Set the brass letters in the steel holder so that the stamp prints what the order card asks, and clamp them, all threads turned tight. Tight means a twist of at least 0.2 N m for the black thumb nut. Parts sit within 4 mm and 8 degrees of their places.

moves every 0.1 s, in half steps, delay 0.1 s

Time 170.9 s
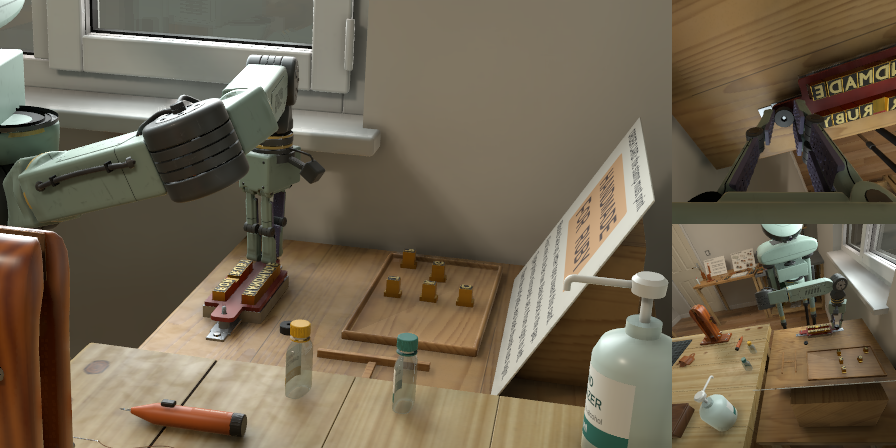C518 R479633636500600500440500420024e464575547

R500500500502574499506
R500500500500532500500
hold
R500500500500492500500
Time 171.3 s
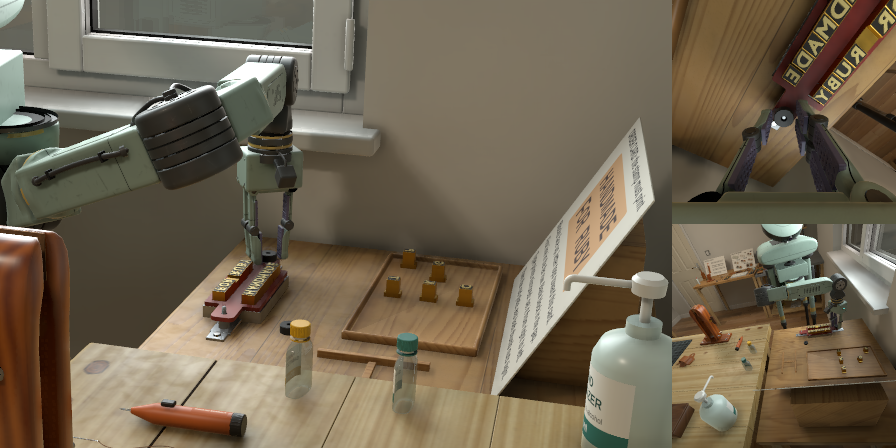C518 R479633636500600500407500464030e462571547

R500500500500450500500
R500500500500406500500e521548496
R501500502500380500500
R500500500500374500500
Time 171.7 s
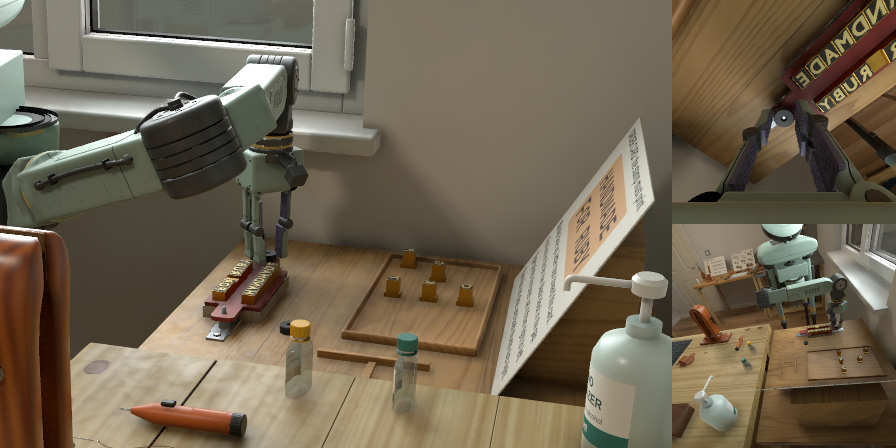C518 R479632636500600500423500436030e464575547

R500500500500376500500
R500500500500376500500
R500500500500374500500e507518503
R498500501500374500500e501502502
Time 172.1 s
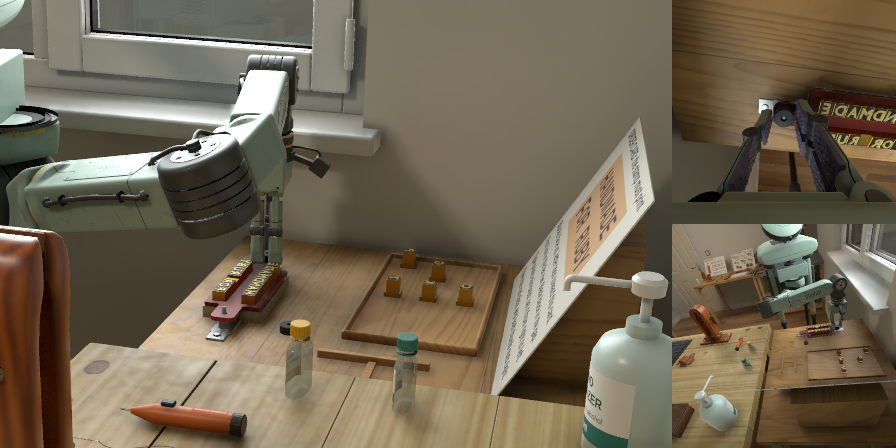C518 R479632636500600500502500400030e468586547

R498500501500376500500e498492501
R500500500500374500500e501500502
R501500497499376498500e499498498
R499500498500376500500e500502500
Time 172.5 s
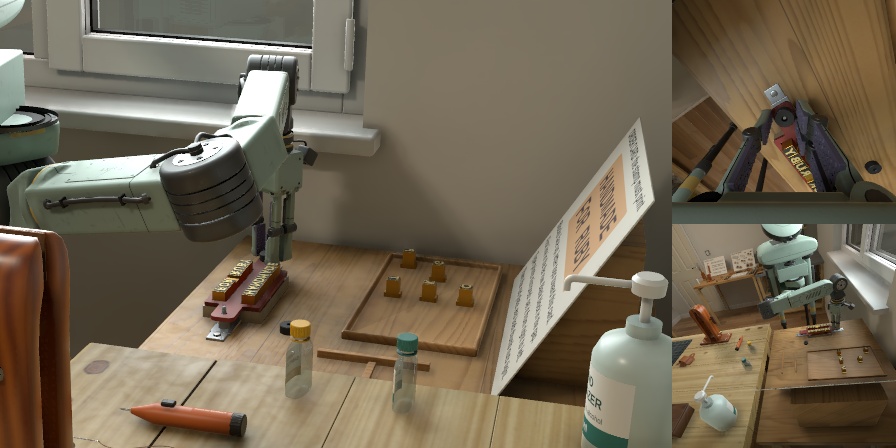C518 R479632636500600500580500439030e468586547

R500500500500374500500e498494501
R500500500500372500500
R500500500500374500500e500500500
R500500500500374500500e503508501
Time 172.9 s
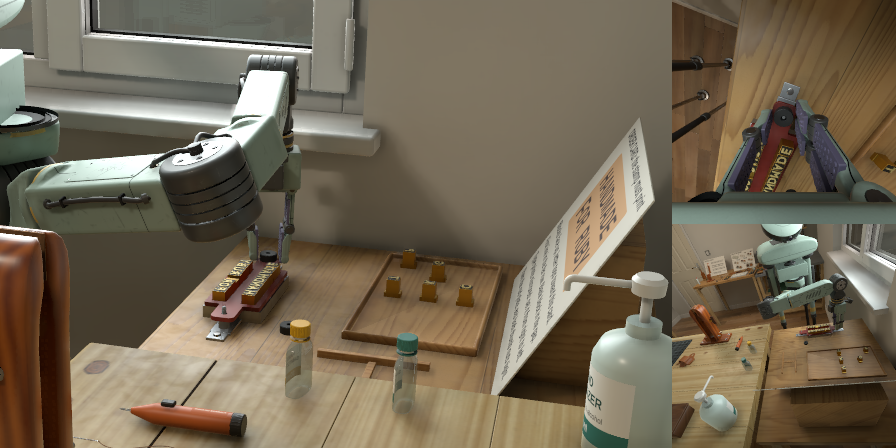C518 R479632636500600500597500523030e468586547

R502498499500376500500e497492499
R500500500500374500500e501502502
R500500500500376500500e497492499
R500500500500384500500e501502502
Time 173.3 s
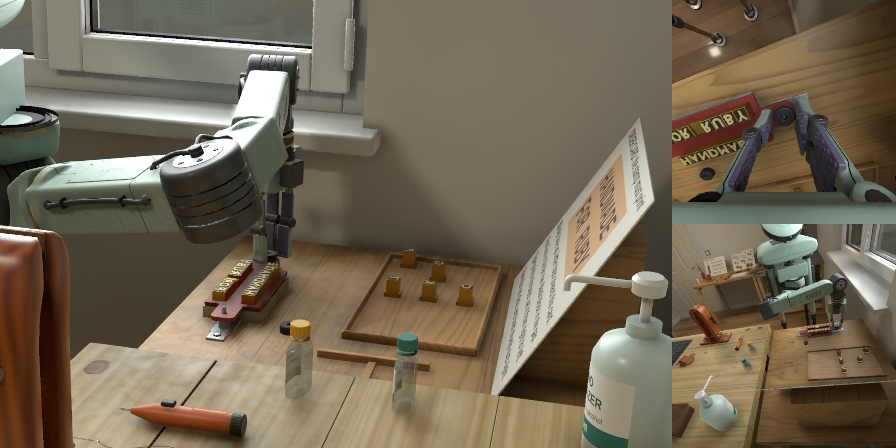C518 R479632635500600500542500591030e468586547

R500500500500424500500
R500500500500468500500
hold
R500500500
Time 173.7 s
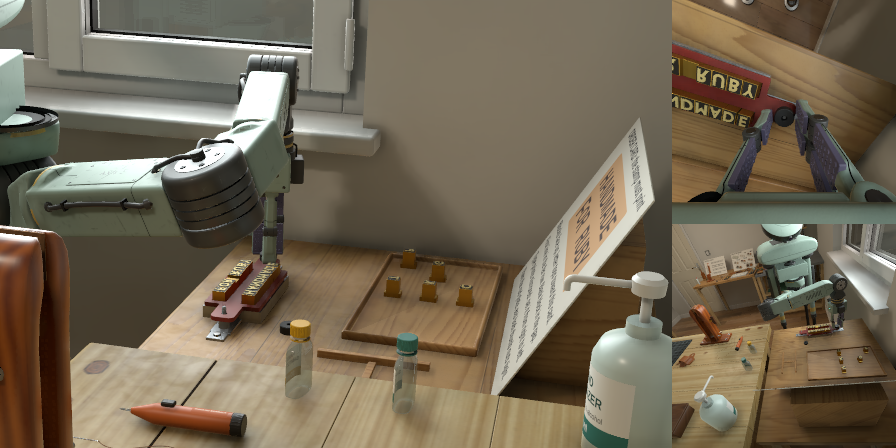C518 R479632636500600500488500599030e469587547

R500500500500502500491
hold
R500500500
hold
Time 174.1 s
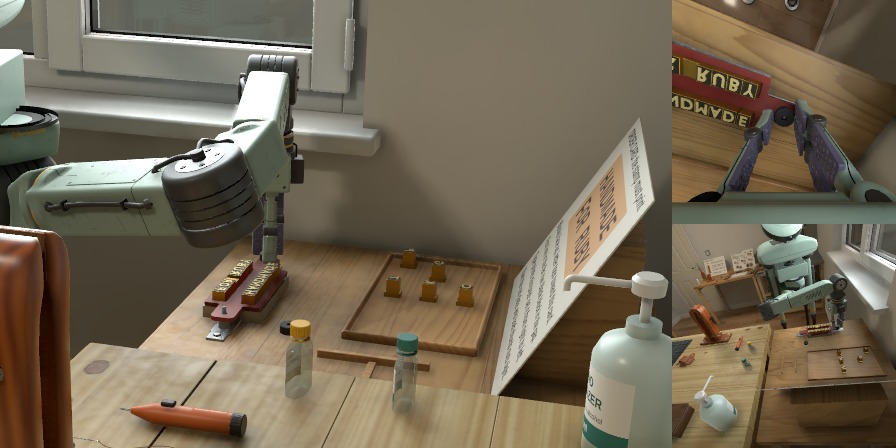C518 R479632636500600500488500599025e469587547

R500500500500508500500
R500500500500550500496
R500500500500594500500
R500500500500620500500
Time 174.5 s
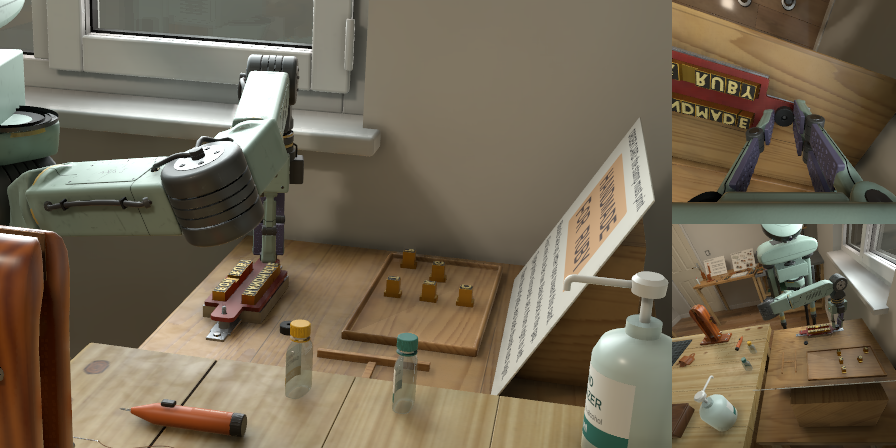C518 R479632636500600500501500600024e468586547

R500500500500624500500
R500500500500626500500
R500500500500626500500e491478501
R500500500500626500500e494486502
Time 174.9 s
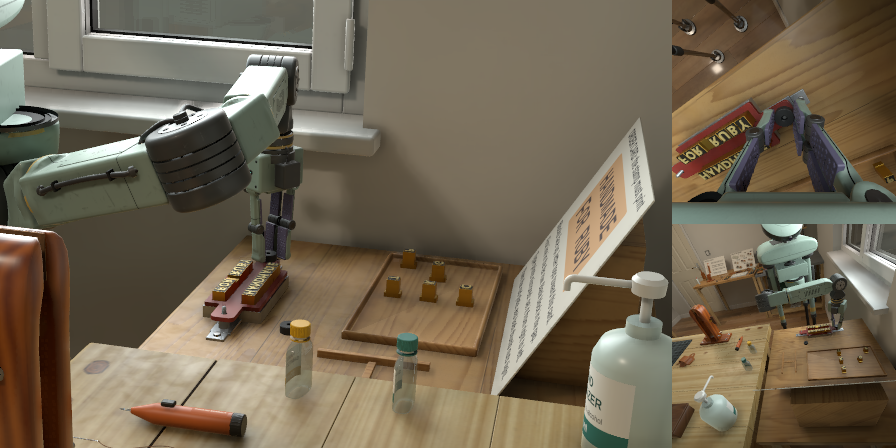C518 R479632636500600500577500564024e464576546

R500500500500624500500e500500500
R500500500500624500500e501500502
R500500500500626500500e501500502
R501500502500626500500e503504501
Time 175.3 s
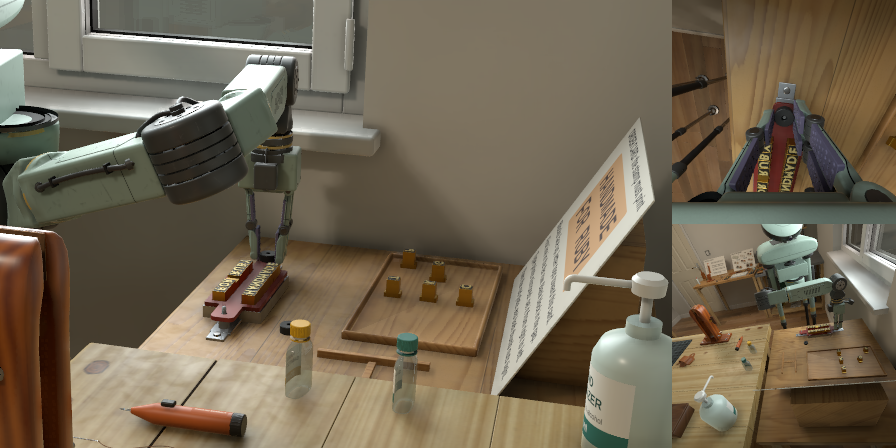C518 R479632636500600500598500480024e464575546

R501500502500626500500e501500502
R501500502500624500500e503504501
R500500500500626500500e497494499
R502500499500626500500e500500500
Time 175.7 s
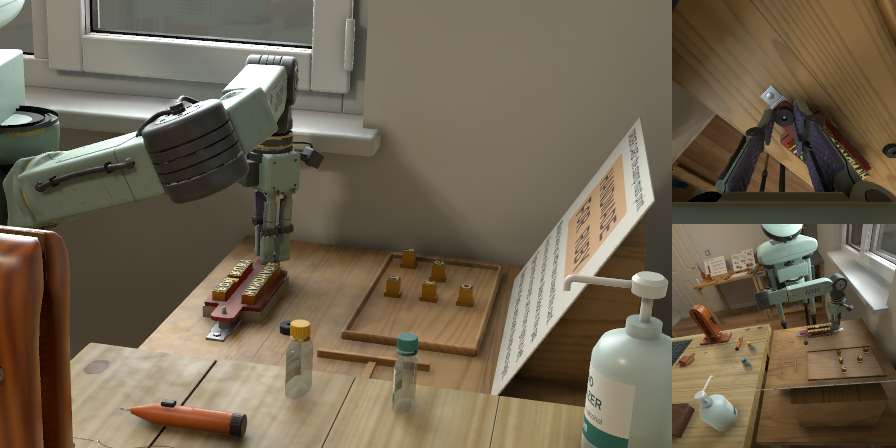C518 R479633636500600500546500411024e464575547

R502500499500624500500e498496501
R502500499500624500500e500500500
R500500500500624500500e502504499
R502500499500626500500e500500500
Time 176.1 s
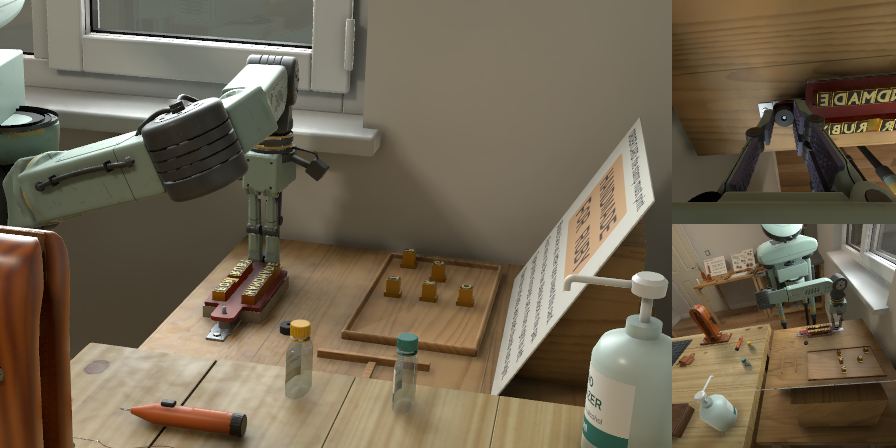C518 R479633636500600500460500408024e464574547

R502500499500618500510
R502500499500578500506
R500500500
hold
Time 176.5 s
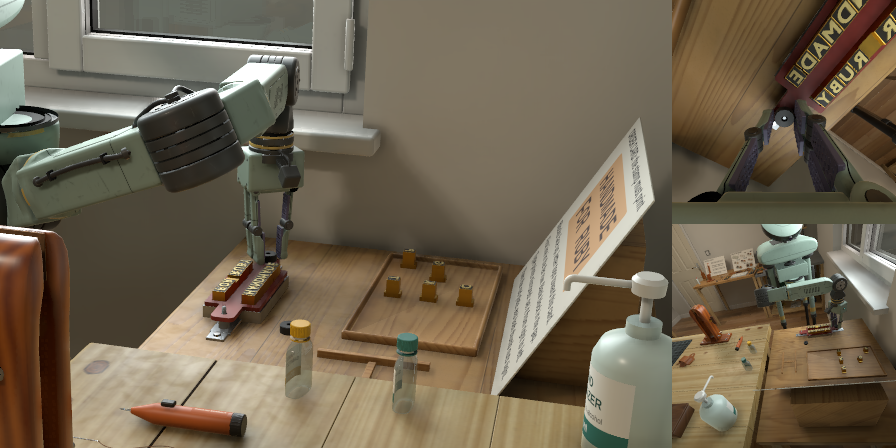C518 R480633636500600500408500462030e462571547

R500500500500492500500
R500500500500454500500e512528497
R500500500500412500500
R500502500500390500500
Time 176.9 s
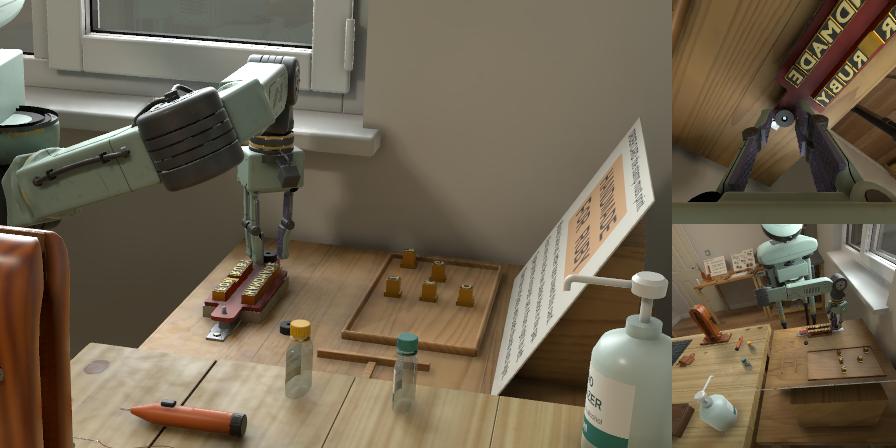C518 R479632636500600500412500453030e463573547

R498500501500384500500
R498500501500384500500
R500500500500384500500e518550503
R500500500500384500500e508522502
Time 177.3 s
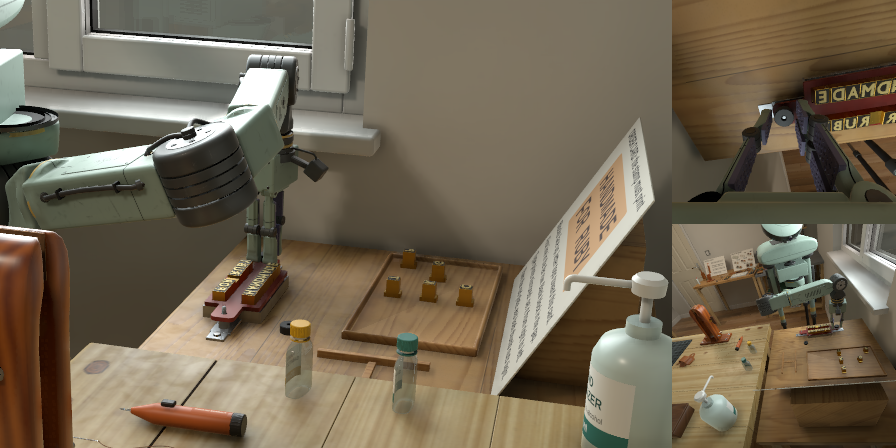C518 R479633636500600500472500404030e467582547

R500500500500384500500e504508502
R500500500499384498500e500498500
R500500500500386500500e500500500
R500500500500386500500e501504502
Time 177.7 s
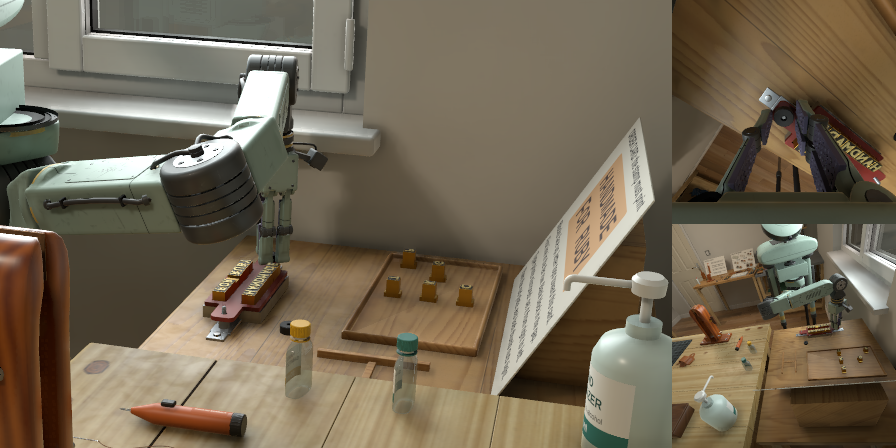C518 R479632636500600500552500414030e468586547

R500500500500386500500e500500500
R498500501500384500500
R500500500500384500500e497492499
R500500500500386500500
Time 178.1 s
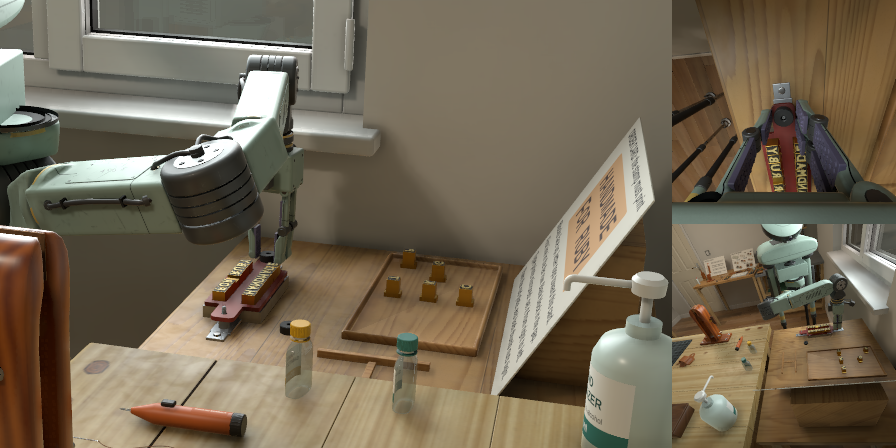C518 R479632636500600500598500480030e469587547

R501498497500386500500e494488499
R500500500500384500500e500500500
R500500500500384500500e498492501
R500500500500384500500e500500500
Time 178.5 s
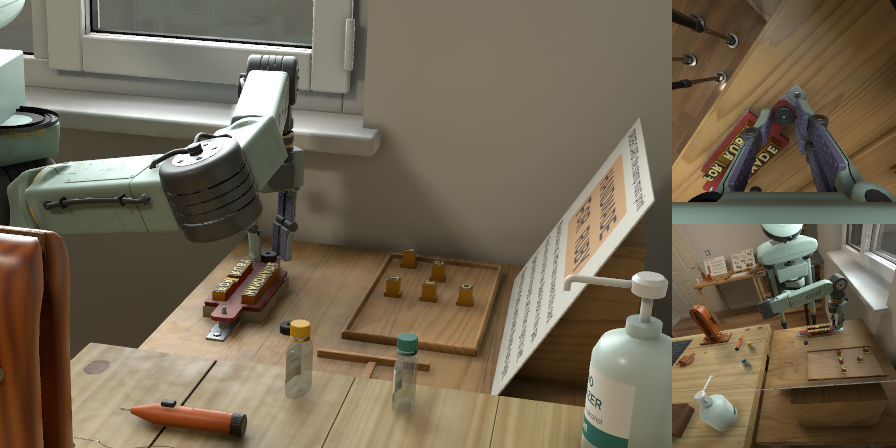C518 R479632635500600500582500557030e468586547

R500500500500386500500e503508501
R500500500500384500500e501502502
R500500500500394500491
R502500499500432500500
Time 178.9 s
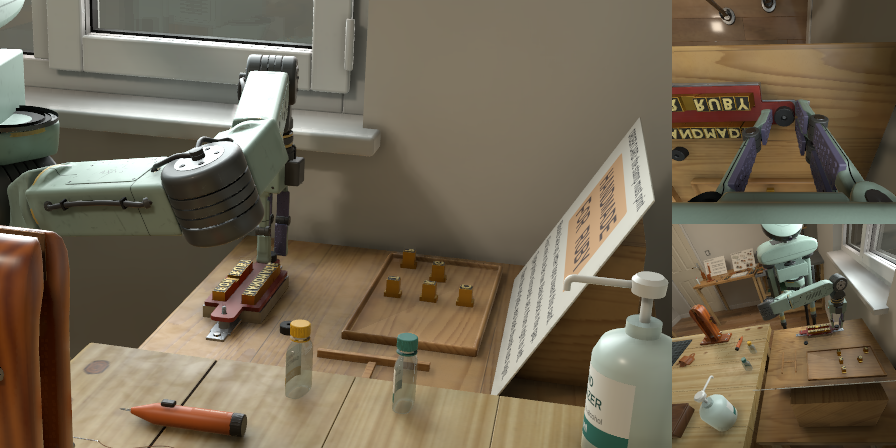C518 R479632636500600500513500599030e469586547

hold
R500500500
R500500500500508500500
R500500500500550500500
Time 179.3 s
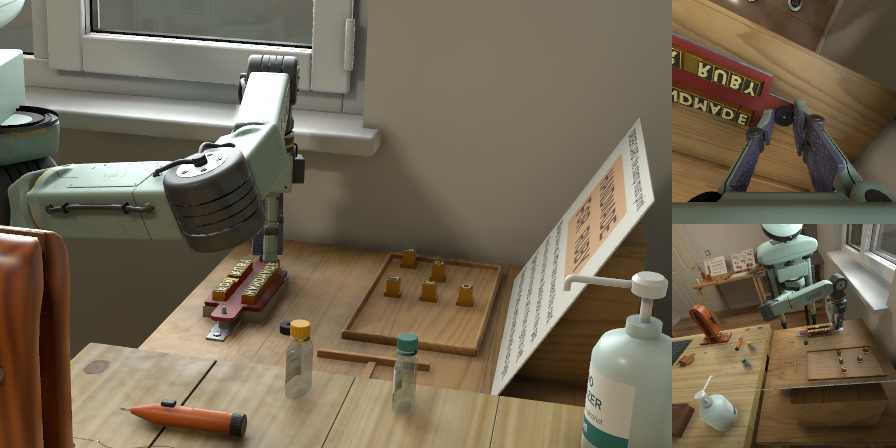C518 R479632636500600500483500599024e469588547

R500500500500596500496
R500500500500620500500e479444497
R500500500500624500500
R500500500500624500500
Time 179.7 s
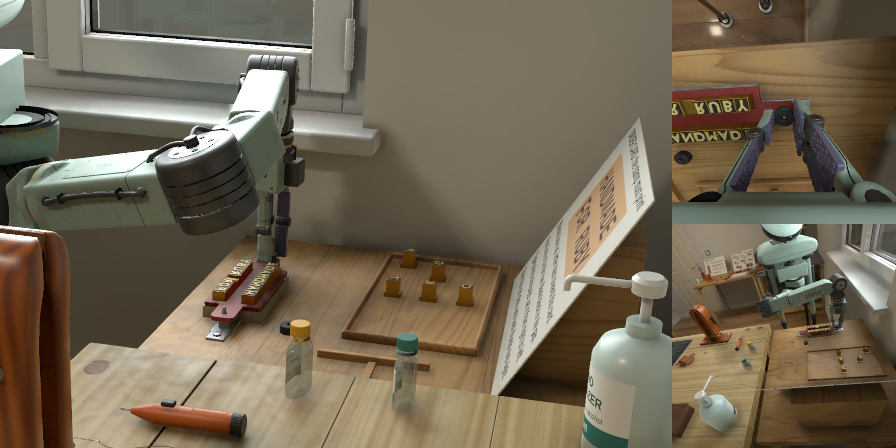C518 R479632635500600500538500592024e467582546

R500500500500624500500e489474502
R500500500500624500500e495486503
R501500502500624500500e503504501
R501500502500624500500e499494503
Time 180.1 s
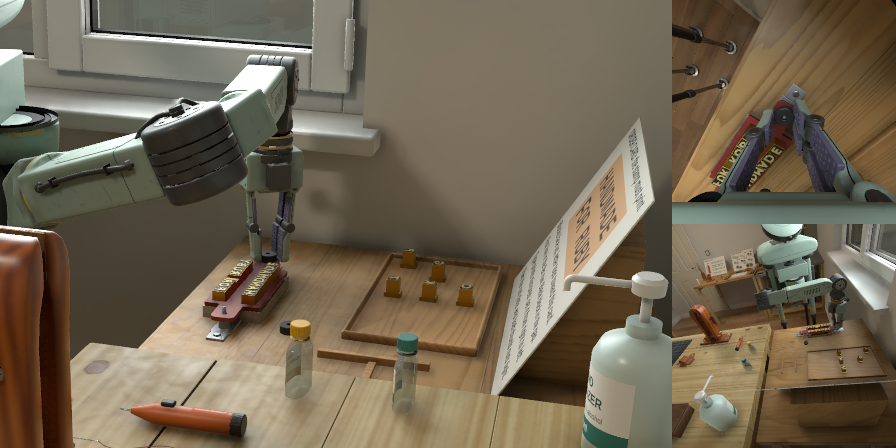C518 R479632636500600501596500529024e464575546

R501500502500624500500e502500503
R501500502500626500500e501500502
R501500502500624500500e501500502
R501500502500624500500e504508500
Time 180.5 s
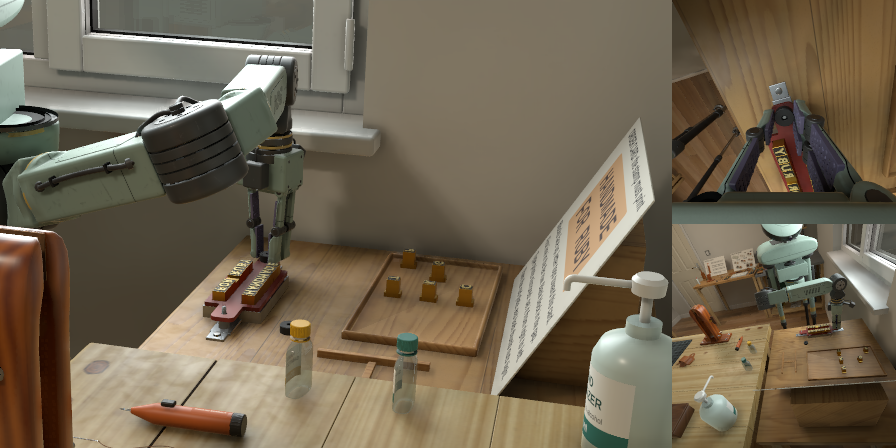C518 R479633636500600500582500443024e464575547

R503500501500628500500e500498500
R502500499500626500500e502504499
R502500499500626500500e496490500
R502500499500624500500e500500500
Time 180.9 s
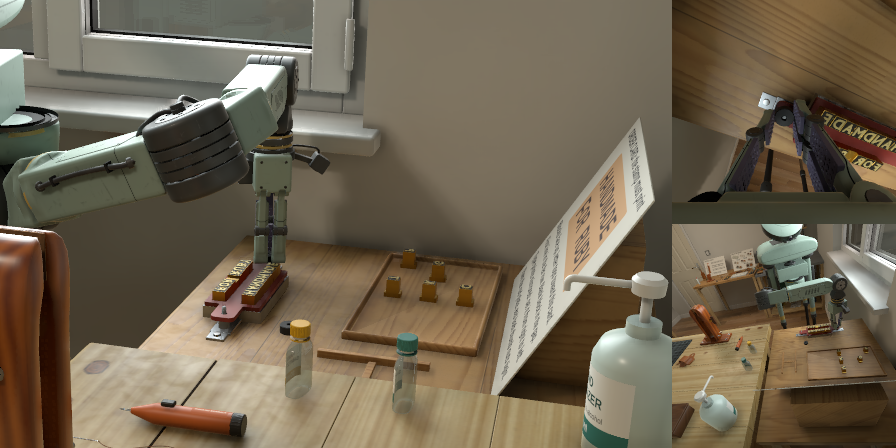C518 R479633636500600500507500400024e464575547

R502500499500626500500e499498498
R502500499500626500500e502504499
R502500499500616500500
R502500499500576500500e491482501
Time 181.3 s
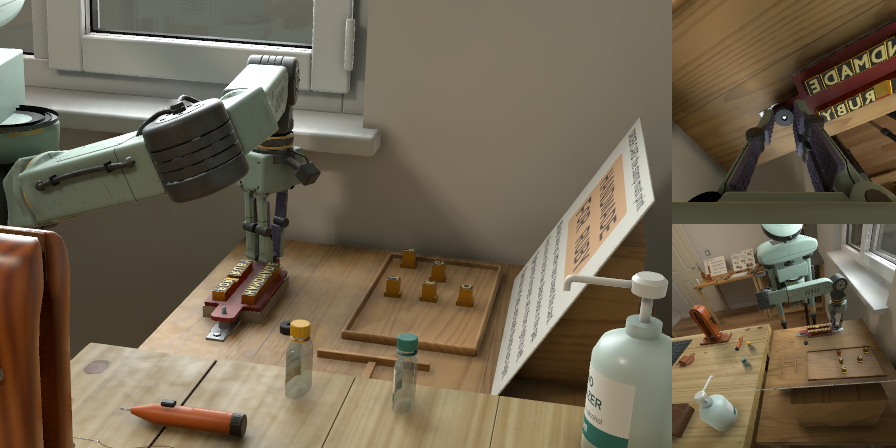C518 R479633636500600500428500431024e464574547

R502500499500532500500
hold
hold
R500500500499500498510
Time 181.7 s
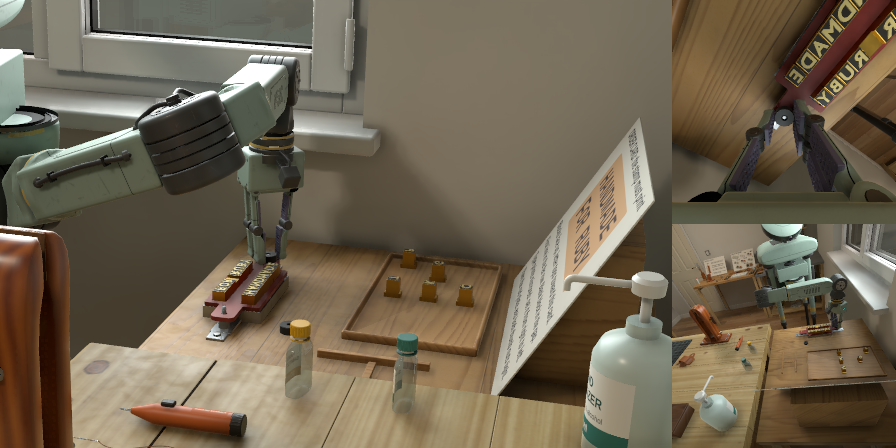C518 R479633636500600500409500459024e463572547

hold
hold
hold
R500498500
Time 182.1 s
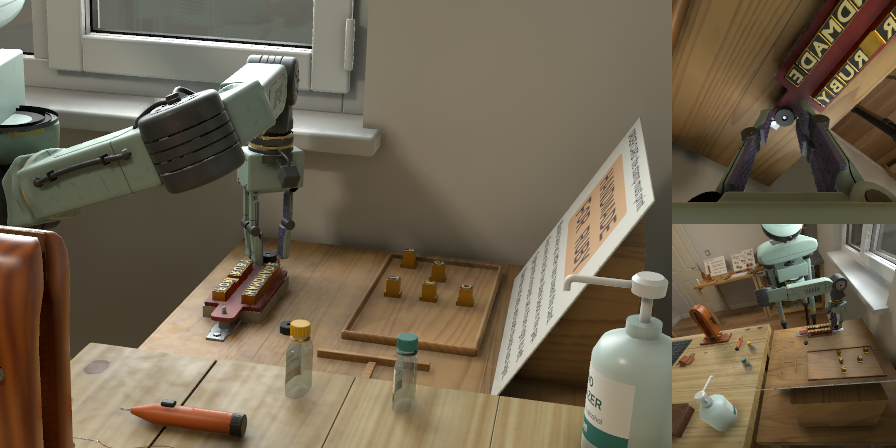C518 R479633636500600500409500459034e463572547

R500492500
R500484500
R500478500
R500474496501498502500
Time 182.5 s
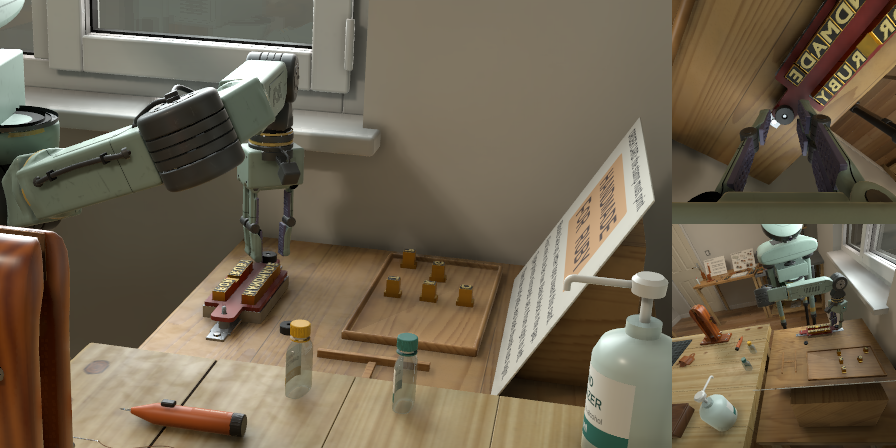C518 R479631636501600500409500459034e463571547

R505472475501482502500
R513472449500462500500
R518480417500436500500e467548438
R522490393500418500500e455562426
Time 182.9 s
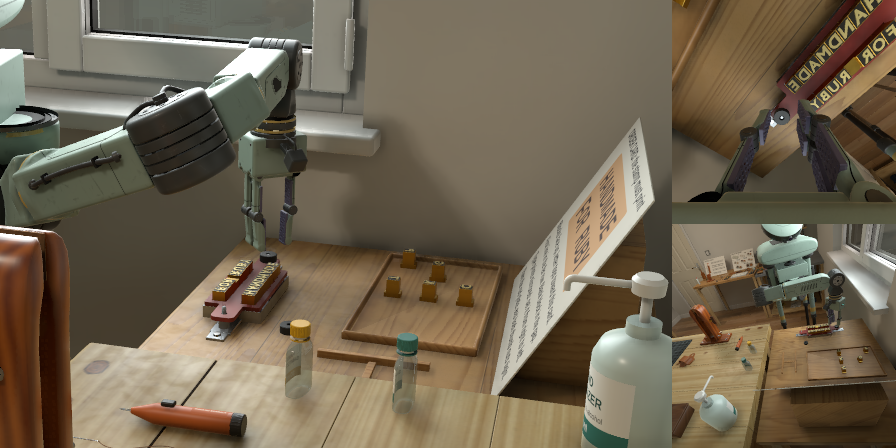C518 R481625631500600500415500447034e460572543

R524496382500410500500e434544423
R525500380497408499500e418512431
R524502378497406499500e409496439
R524508382497408499500e419508447
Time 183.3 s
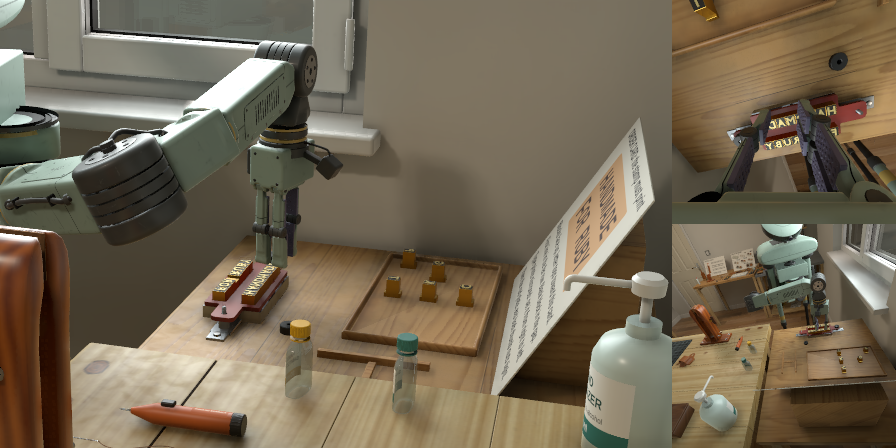C518 R485624608500600501461501408034e447581527

R520516402500424500500e432508460
R515524431500446500500e453508475
R508530464497470499500
R503530486497488499500
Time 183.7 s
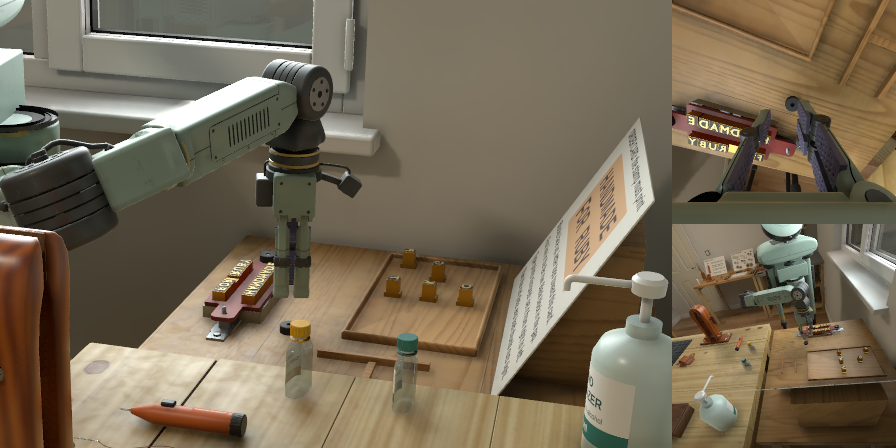C518 R490627587500600501513501401034e432582519

R500526500
R501520502
hold
hold
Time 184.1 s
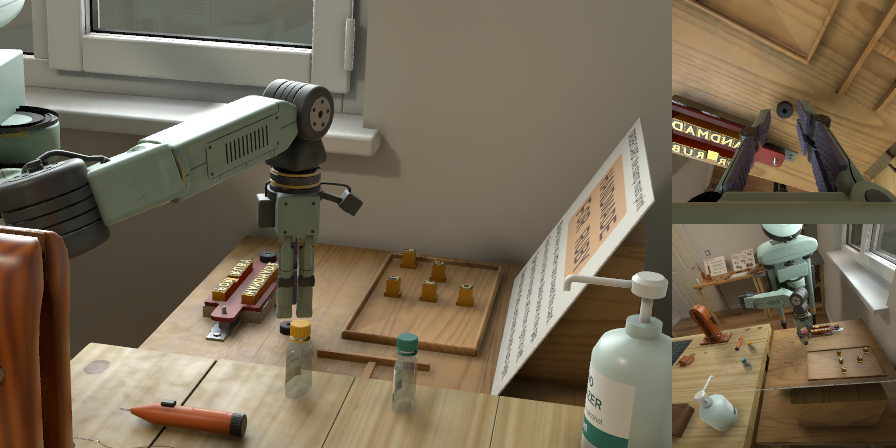C518 R490632586500600500519500402034e432585518

hold
R496510498
R493520497
R495526496
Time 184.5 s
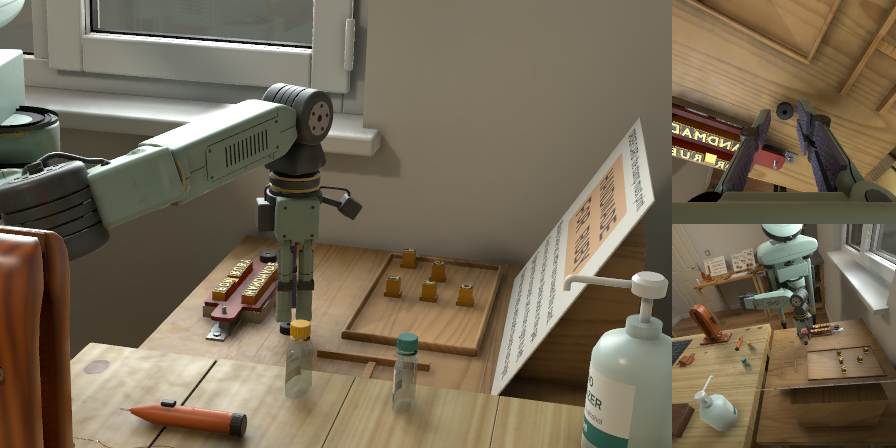C518 R490634585500600500518500402034e432585518

R497524499
R500518500
R500510500
R500504500
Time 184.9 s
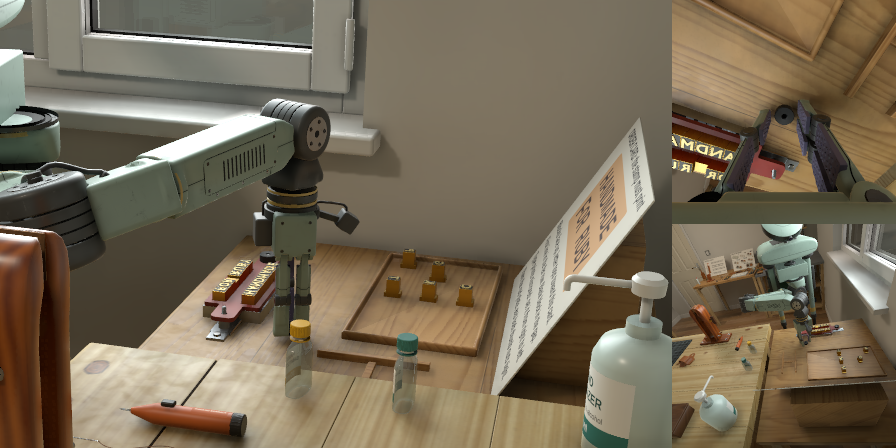C518 R489638585500600500518500402034e431587517

R500502500500500500485
hold
hold
hold
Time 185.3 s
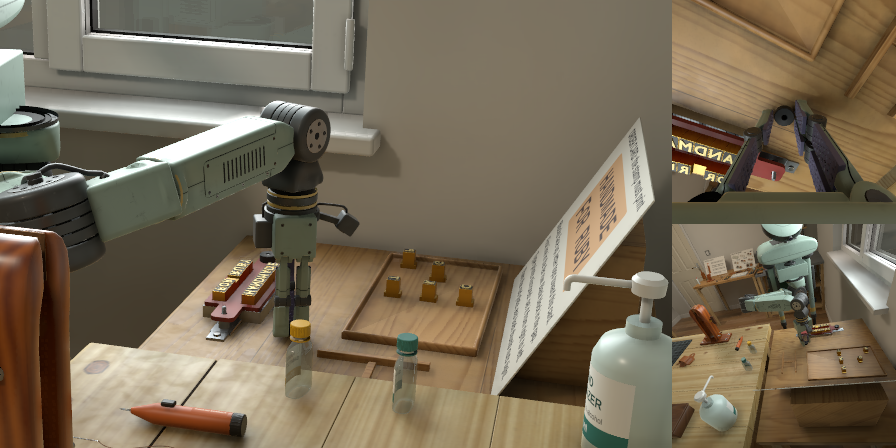C518 R489638585500600500518500402025e431588517

hold
hold
R500496500500500500493
R500482500500500500504
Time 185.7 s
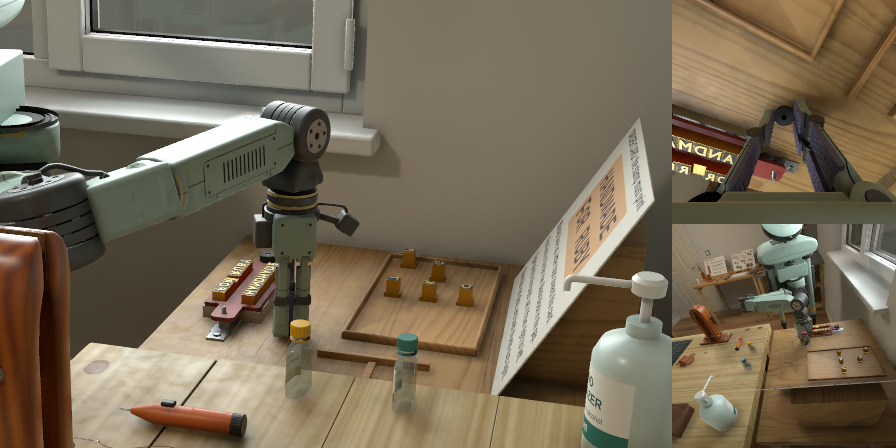C518 R489638585500600500518500402024e431588517

R500464500
R500446500
R493438500500496500500
R460444500500470500500e467466497
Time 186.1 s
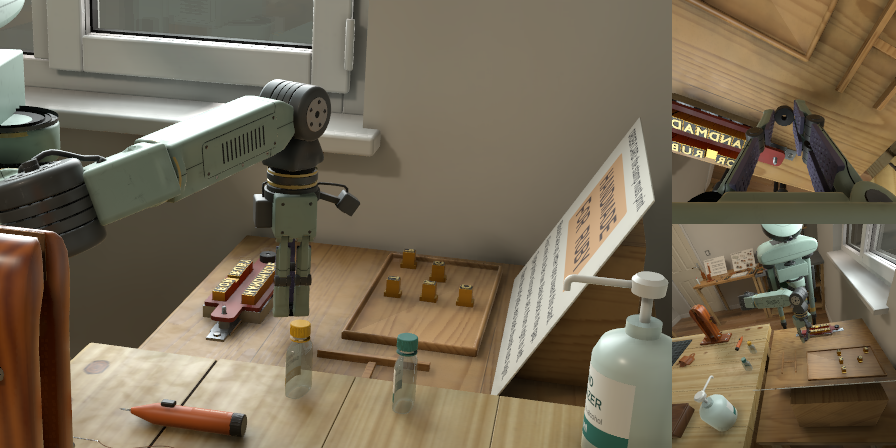C518 R489630585500600500519500402024e431584518

R423460499500440500500e446480487
R402492499500424500500e433504477
R402518499501424502500e430514476
R440528498500452504500e454510484
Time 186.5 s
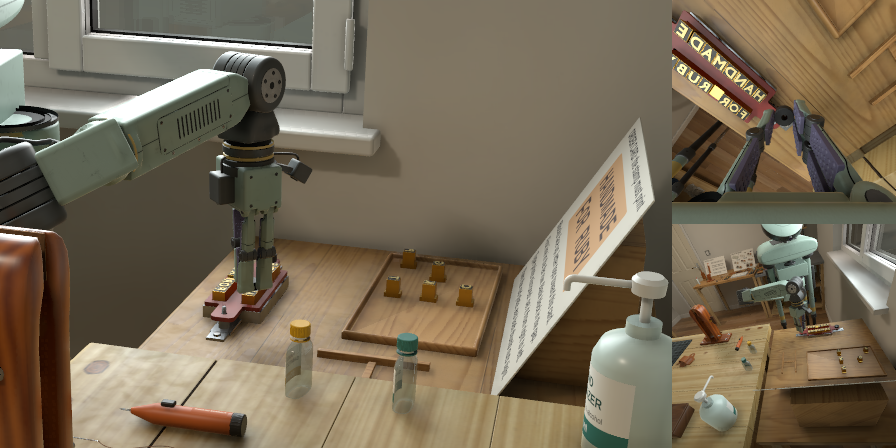C518 R474624585502600500556499417024e421581515

R474520500
R498510501
R500504500500500500500
hold
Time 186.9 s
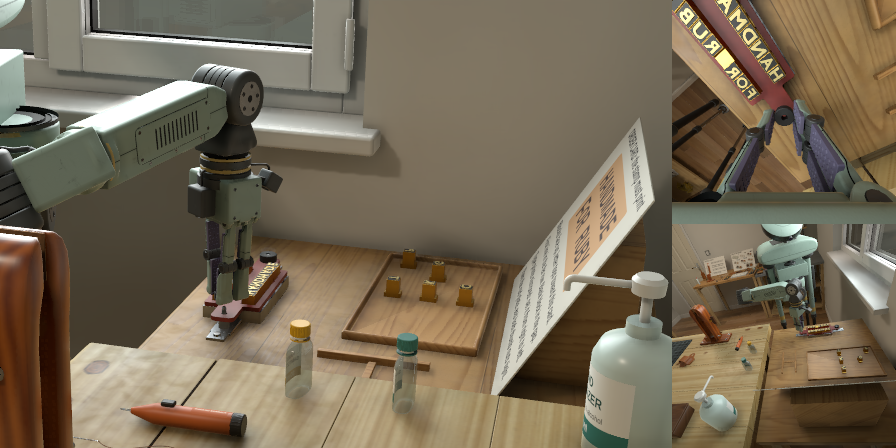C518 R468628585500600500568500427024e415582513

hold
R501508502
R501514502
R500514500
